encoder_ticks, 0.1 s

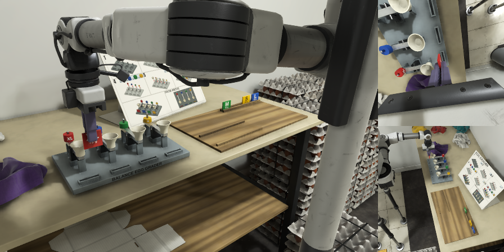R joints -107 98 94 95 82 85 92, 512 465 131, 0 0 -100, -98 -20 0, 4. Torso joints 650. Base. Camera -153 518 423, 84 -38 -39, -41 -91 1
832,3168,3122,3124,2978,3018,3089,4,650,0,0,2048

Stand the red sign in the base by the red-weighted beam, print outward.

830,3144,3148,3104,3005,2995,3113,0,650,0,0,2048
